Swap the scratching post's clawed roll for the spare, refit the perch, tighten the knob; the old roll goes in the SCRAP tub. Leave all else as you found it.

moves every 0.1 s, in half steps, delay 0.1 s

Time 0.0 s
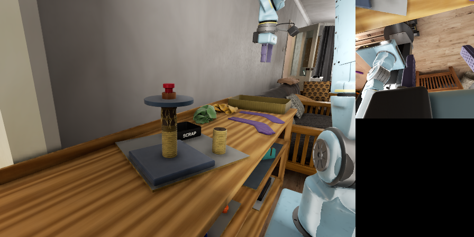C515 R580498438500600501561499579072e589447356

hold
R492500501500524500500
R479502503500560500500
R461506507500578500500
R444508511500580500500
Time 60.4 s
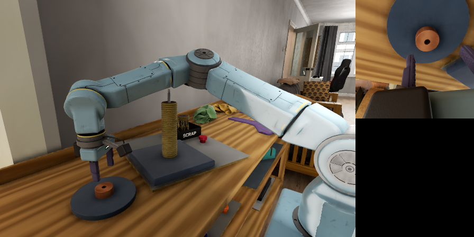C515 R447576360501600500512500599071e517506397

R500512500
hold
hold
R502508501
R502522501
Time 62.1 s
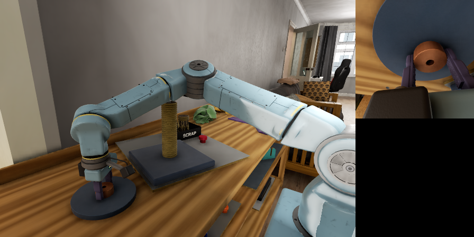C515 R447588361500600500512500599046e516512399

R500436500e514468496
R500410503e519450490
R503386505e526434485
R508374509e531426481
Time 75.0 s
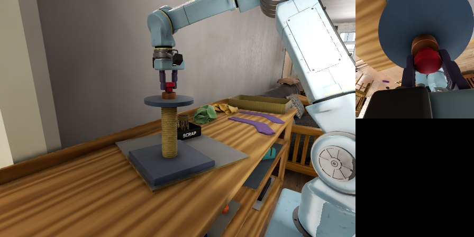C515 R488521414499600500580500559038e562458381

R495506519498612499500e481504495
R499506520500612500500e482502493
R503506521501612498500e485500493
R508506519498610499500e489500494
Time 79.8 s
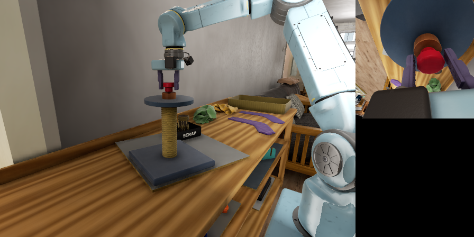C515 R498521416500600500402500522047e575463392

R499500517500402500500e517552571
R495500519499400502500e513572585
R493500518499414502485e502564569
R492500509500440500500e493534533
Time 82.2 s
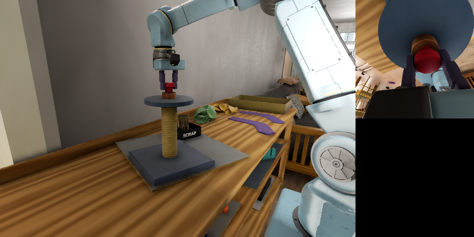C515 R488521414499600500586500551038e561458379

R496502520501608498500
R502502520501608498500
R505502519500608500500
R508502519498606499500
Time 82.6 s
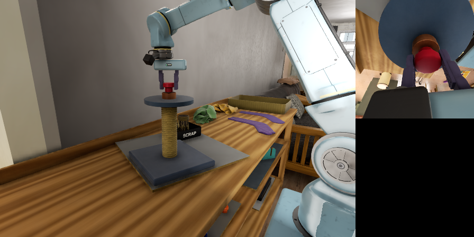C515 R487521418499600500593501463038e557458376

R512504517500608497500e495500496
R514504514500606497500e499498494
R517504511500608497500e498496490
R519504508500608497500e497496485
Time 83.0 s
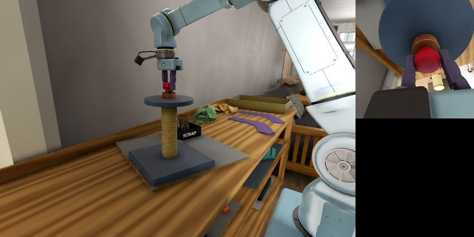C515 R490521421499600500537501407038e556457374

R519504505500608497500e498494483
R520504501498608499500e500494482
R518504497498604499500e501492480
R517504496498598499500e501494483
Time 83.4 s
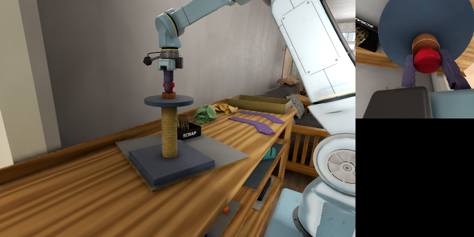C515 R493521421499600500467500406038e556456371

R512504495498570499500
R507504498498542499500
R504504498498520499500
hold
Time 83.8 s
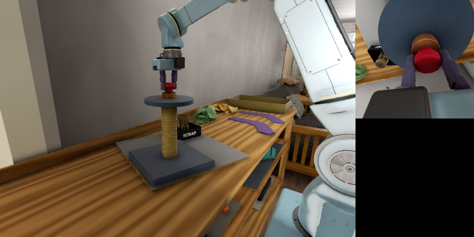C515 R495521420500600500428500431038e556455367

hold
R500502503500494500510
R502502504500486500508
R499502507498468499500
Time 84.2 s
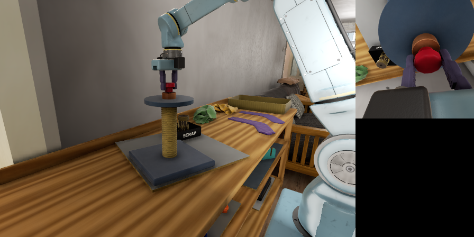C515 R495522421499600501430500428048e556455367

R494500508498446499500
R487500510500422500500
R484500507500404500500
R481500505499396502500
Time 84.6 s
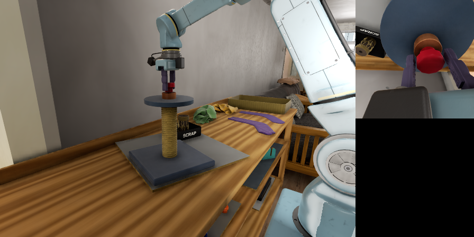C515 R493521422500600500479500402047e555456371

R480502502499396502500e500510526
R480500496500392500500e502510523
R481500492500390500500e500508518
R481500485500386500500e501506514
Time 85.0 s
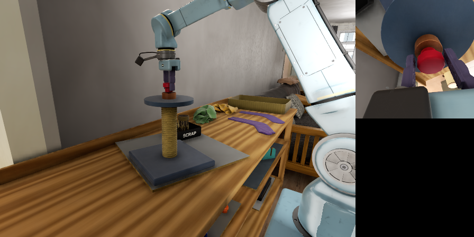C515 R489522422500600500556500417047e555458376

R486500483500388500500e504504511
R490500481500388500500e507502511
R494500479500388500500
R498500477500390500500
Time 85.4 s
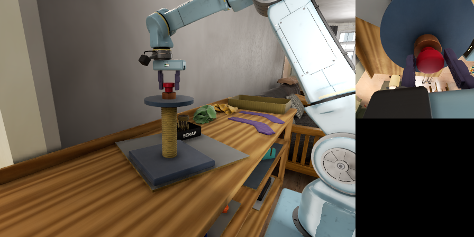C515 R486522418500600500597500477047e556459377

R501500477500388500500
R507500479500390500500
R512500482498392499500e524498509
R514500483498392499500
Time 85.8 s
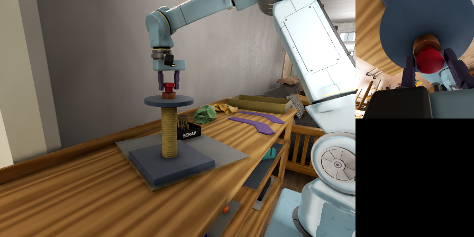C515 R488522413500600500576500566047e561458379

R516500490499394502500
R519500490499392502500
R522500495500394500500
R521500499500398500500e527500514
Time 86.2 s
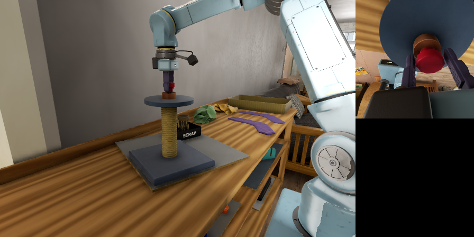C515 R492522411500600500506500600047e566457380

R520500504500398500500
R519500508500398500500
R515500510500398500500
R513500513497400500500
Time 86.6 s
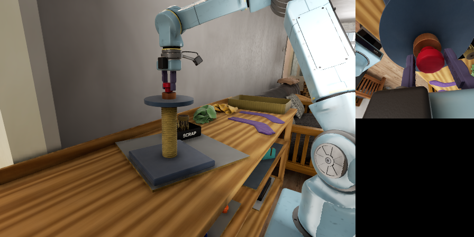C515 R495522412500600501442499582047e570458382

R512500517497398500500e520516532
R509500518500398500500e519518534
R506500518500402500500e513520534
R500500518500400500500e517536558
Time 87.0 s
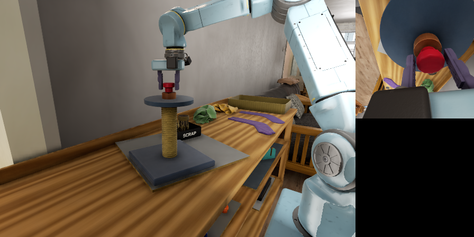C515 R498522416500600500402500519047e574460389

R496500520500396500500e518562585
R493500521500406500485e512566583
R491500511500432500500e499542548
R492500501
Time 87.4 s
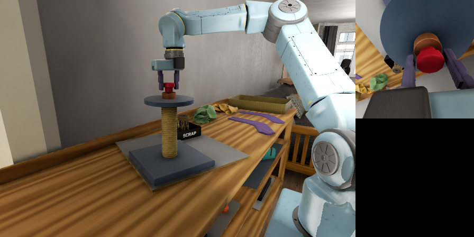C515 R496522420500600500415500447040e577473405

R499500494500516500500
R503500490500554500500e501480477
R504502485500584500500e493452442
R504502483500600500500e482432412
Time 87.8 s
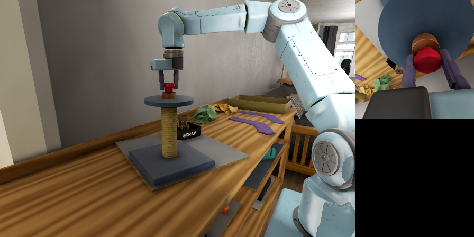C515 R497522419500600500405500468039e577471404

R500502482500606500490e478444420
R497502482500600500500
R493502484500602500500
R491502485500602500500
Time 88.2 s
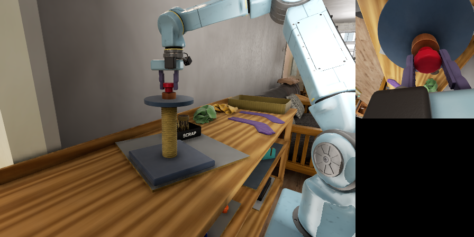C515 R496522415500600500410500543038e573461389

R487502487500604500500
R485502490501602498500e480492481
R485502493501604498500e479496485
R483502496500604500500
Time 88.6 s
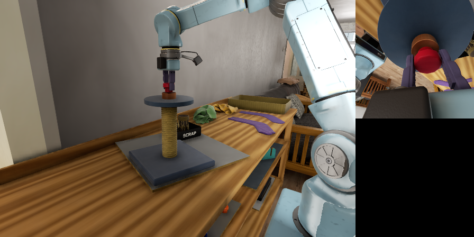C515 R494522412500600500466500594038e569458383

R482502500500604500500
R482502503501606498500
R484502507501608498500
R485502511501608498500e477504497
